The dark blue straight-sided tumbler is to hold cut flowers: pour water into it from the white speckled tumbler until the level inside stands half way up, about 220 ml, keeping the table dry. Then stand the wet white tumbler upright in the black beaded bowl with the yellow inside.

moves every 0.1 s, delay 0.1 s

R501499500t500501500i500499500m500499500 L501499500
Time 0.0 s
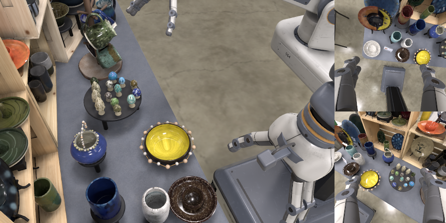C551 R487623441449567446424494564126t500425646i512574647m488574647e542588468 L537608303476597499457491590126t500575645i512426647m488426647e571560316

R500501497t500509500i500491500m500491500
R498506492500501498500t500512500i500488500m500488500
R495513485500503496500t500508500i500495500m500495500
R492519477501504495500t500508502i500495501m500495501
R491524469501505495500t500499500i500498500m500498500
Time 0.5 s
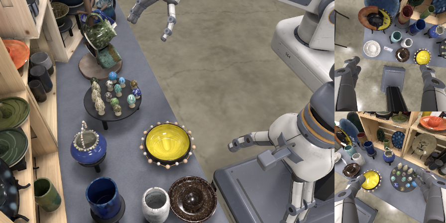C551 R485629435451570448426498567110t500437646i512564647m488564647e539591462 L537608303476597499457491590126t500575645i512426647m488426647e571560316

R492528464501506494500t500500499
R493529462502506494500t500500498i500499499m500499499
R495529461502505496500t500511501i500493501m500493501
R498529460502505497500t500524502i500482502m500482502
R500528460502505497500t500504500i500497500m500497500
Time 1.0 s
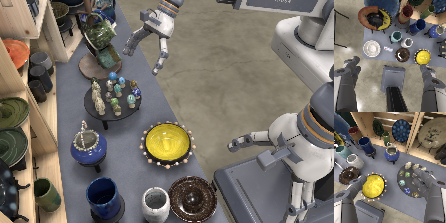C551 R481645414452576455433502574091t500447647i512555648m488555648e535602443 L537608303476597499457491590126t500575645i512426647m488426647e571560316

R502527459502504497500t500491498i500506498m500506498
R504527459501503498500i500511498m500511498
R507526459501503499500
R509525459501503500500
R511524458501502501500
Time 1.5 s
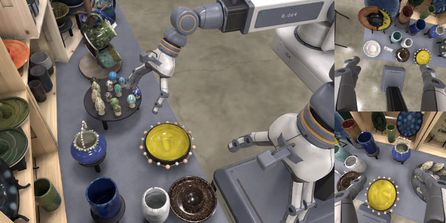C551 R483661391452578460438502579105t500438645i512561647m488561647e536612423 L537608303476597499457491590126t500575645i512426647m488426647e571560316

R512523458501501501500
R515522458
R517521459500500502500
R519520459
R521519460499499502500
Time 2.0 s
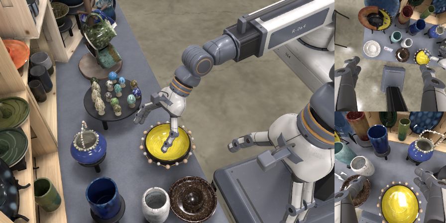C551 R490673368450577462439500579106t500438645i512561647m488561647e543622404 L537608303476597499457491590126t500575645i512426647m488426647e570560316

R523519461498498502500
R524518463498498502500
R523515466498498503500
R522513471498497502500
R518509479498498501500
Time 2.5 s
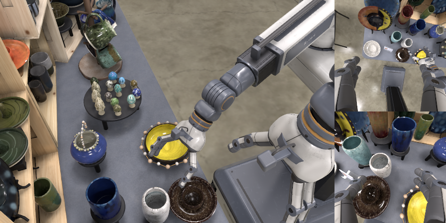C551 R502683348448574458436499577106t500438645i512561647m488561647e553632390 L537608303476597499457491590126t500575645i512426647m488426647e570560316

R512505486498499501500
R507502493
R503500498500499500500
hold
hold
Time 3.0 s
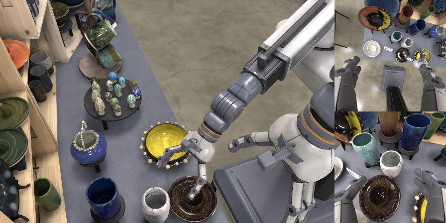C551 R506685344448573456435500576106t500438645i512561647m488561647e556634388 L537608303476597499457491590126t500575645i512426647m488426647e571560316

hold
hold
R500498501
hold
R501498501
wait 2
R500500500t500502500i500499500m500499500
R496504497t500506500i500495500m500495500
R492510494
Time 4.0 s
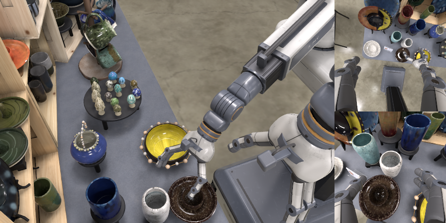C551 R505685344448573456435500576104t500439645i512560647m488560647e555634387 L537608303476597499457491590126t500575645i512426647m488426647e570560316

R487517490t500502500i500499500m500499500
R484523487t500507501i500495501m500495501
R483526486t500500501i500498500m500498500
R484525487t500505501i500494500m500494500
R486522489t500514500i500487500m500487500
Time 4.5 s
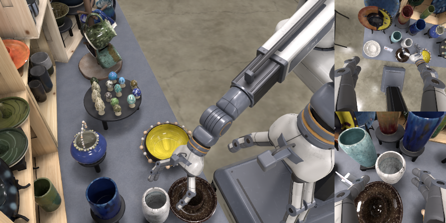C551 R497697338448573456435500576092t500445646i512555647m488555647e546645380 L537608303476597499457491590126t500575645i512426647m488426647e571560316

R489519490t500499500i500501500m500501500
R492513493t500495499
R496508496t500491499
R498503499
hold
